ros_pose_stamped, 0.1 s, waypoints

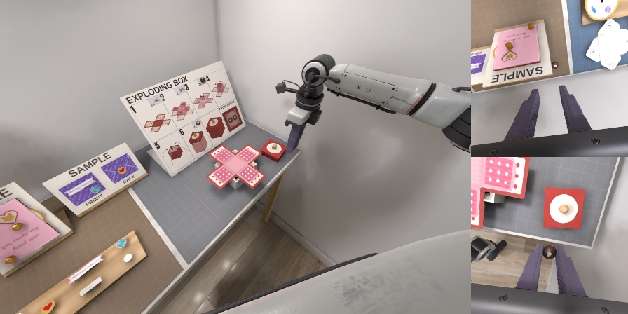R 509 -336 98, 0 0 -100, 55 -84 0, 23. L 460 560 229, 22 11 -97, -47 88 0, 36. Base. Head -16 48. Camera 146 -22 525, 64 -18 -74, -28 -96 0
right_pose: {position: {x: 0.5089, y: -0.3362, z: 0.0978}, orientation: {x: 0.959, y: 0.285, z: 0.001, w: 0.002}}
right_gripper: {position: 0.0226}
left_pose: {position: {x: 0.4597, y: 0.5602, z: 0.2291}, orientation: {x: -0.239, y: 0.963, z: 0.029, w: 0.122}}
left_gripper: {position: 0.0358}
base: {forward: 0.0000, left: 0.0000, turn_left: 0.000}
head: {pan: -0.279, tilt: 0.839}

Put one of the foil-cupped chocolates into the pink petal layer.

right_pose: {position: {x: 0.5178, y: -0.3159, z: 0.0978}, orientation: {x: 0.958, y: 0.287, z: 0.003, w: 0.000}}
right_gripper: {position: 0.0202}
left_pose: {position: {x: 0.4338, y: 0.5779, z: 0.2291}, orientation: {x: -0.255, y: 0.959, z: 0.033, w: 0.117}}
base: {forward: 0.0035, left: 0.0000, turn_left: -0.034}
head: {pan: -0.268, tilt: 0.838}
